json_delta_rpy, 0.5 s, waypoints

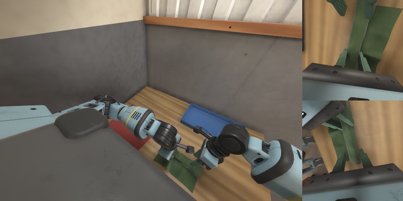R 389 -18 68, -17 22 -96, 98 -1 -18, 41. L 378 76 28, 24 -20 -95, -97 0 -24, 32. Base. Camera 154 49 568, 58 44 -69, 60 -80 0

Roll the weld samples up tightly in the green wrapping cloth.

{"right": {"position": {"x": 21.5, "y": 35.6, "z": -11.3}, "rotation": {"roll": -4.8, "pitch": 27.7, "yaw": 1.1}}, "left": {"position": {"x": 1.9, "y": 0.4, "z": 0.3}, "rotation": {"roll": 0.4, "pitch": -24.5, "yaw": -0.1}, "grip": 0.20}, "base": {"forward": -0.1, "left": -0.1, "turn_left": 0.0}}
